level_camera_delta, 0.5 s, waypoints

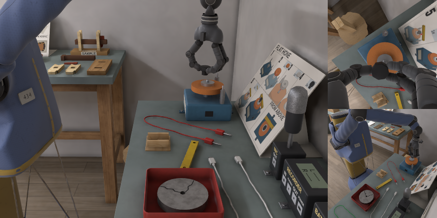R 162 368 1234, -1 100 0, 82 1 -58, 30, tips 0 -34 159, 15 19 160, -15 18 160. Base. Camera 538, 0 39 92, 100 0 0

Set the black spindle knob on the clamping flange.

R507510497500498499485t500516494i500488494m500488494 B500500500
